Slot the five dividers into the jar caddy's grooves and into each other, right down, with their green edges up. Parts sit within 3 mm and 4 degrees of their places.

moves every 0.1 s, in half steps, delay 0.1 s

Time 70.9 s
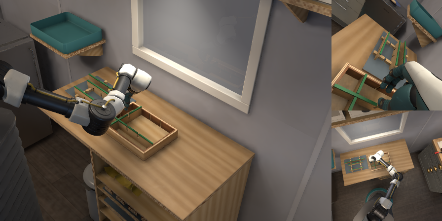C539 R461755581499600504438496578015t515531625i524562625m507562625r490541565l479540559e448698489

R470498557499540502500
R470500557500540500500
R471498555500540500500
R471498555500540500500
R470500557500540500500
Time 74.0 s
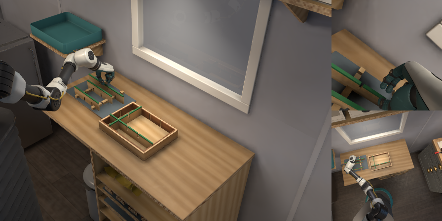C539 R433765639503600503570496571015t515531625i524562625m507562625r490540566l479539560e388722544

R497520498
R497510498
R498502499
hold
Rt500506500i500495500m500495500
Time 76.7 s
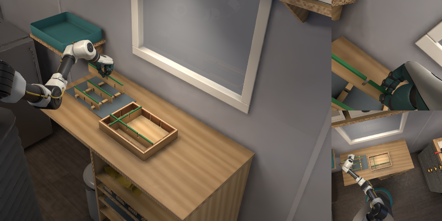C539 R433753639503600503570496571001t515539624i524555625m506555625r490541557l479541552e389721545

B488488518
Rt501516495r500502499 B483484524
B480480530
B477477535
B474474538
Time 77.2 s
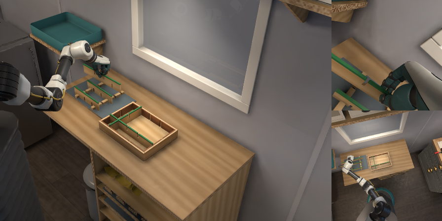C539 R428753639503600504564495576001t514539625i523556625m506555625r490543556l478542551e391721541

B472471542
B470469546
B468467549
B467466550
B466465551
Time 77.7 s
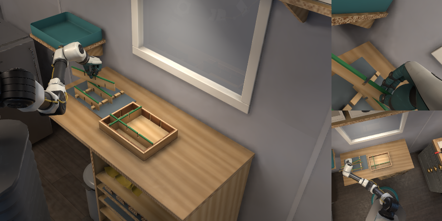C539 R417753637502600504551496586001t514539625i523556625m506555625r490543556l478542551e397721534

B466465551
B468466550
B468466550
B469468547
B471471543
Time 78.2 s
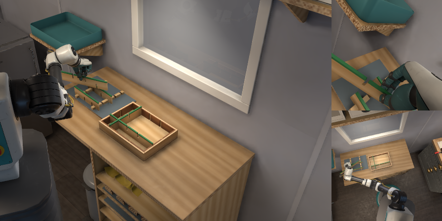C539 R404753632501600504533495594001t514539625i523556625m506555625r490543556l478542551e404720528

B473473540
B476476536
B479479532
B483482527
B486486521
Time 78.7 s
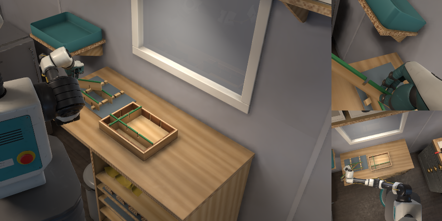C539 R396753626500600505519495598001t514539625i523556625m506555625r490543556l478542551e411720523

Rt501516494m500493497 B490490514
B495495508
hold
hold
hold
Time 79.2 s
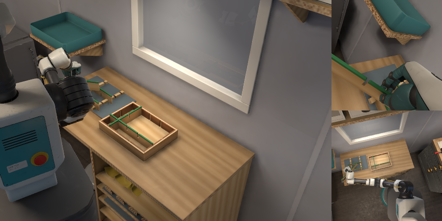C539 R393753624500600505514495599001t514540625i523556625m506556625r490543556l478542551e414720522

hold
hold
hold
hold
hold
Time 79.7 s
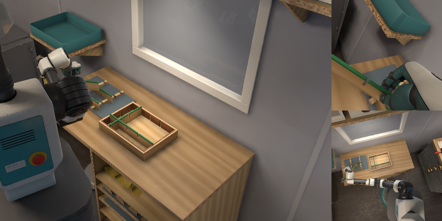C539 R393753624500600505514495599001t514540625i523556625m506556625r490543556l478542551e414721522

hold
R512496488500490500500
R529496480500478500500
R543496472500468500500
R546496467500464500500
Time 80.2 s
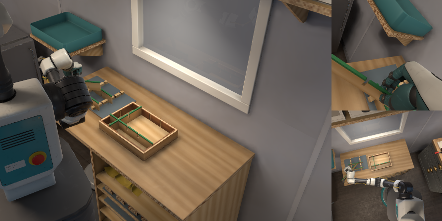C539 R396753623500600504507496600001t514540625i523556625m506556625r490543556l478542551e418723521

R547496465500462500500
R547496465500460500500
R546496467500460500500
R546496467500460500500
R547496465499460502500
